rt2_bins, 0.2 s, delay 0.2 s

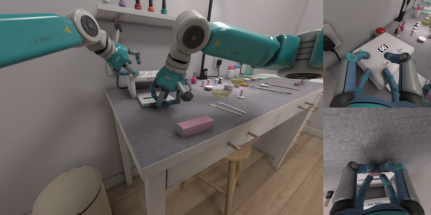R 489 -228 773, 47 6 -88, 67 63 40, 23, tips 0 -19 120, 16 0 120, 0 18 119, -22 0 122. L 655 -187 871, 53 -71 -46, -35 -68 64, 45, tips 0 29 123, 29 0 123, 0 -29 123, -29 0 123. Camera 159 -45 917, 80 -44 -41, -48 -88 0

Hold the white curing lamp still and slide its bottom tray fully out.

0 128 128 128 128 128 128 237 128 128 129 129 128 129 128 128 129 129 128 128 128 128 128 128 128 128 144 128 128 128 128 128 128 128 128 128 128 128 128
